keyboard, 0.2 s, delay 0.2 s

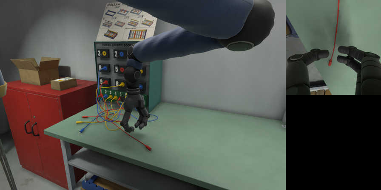R -32 403 703, 5 100 -6, 68 1 73, 22, tips 0 -23 158, 15 22 160, -15 21 160. Base. Camera 464, 0 31 95, 100 -1 0

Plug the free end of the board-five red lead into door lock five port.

> d12 f14 s13 e2 l1
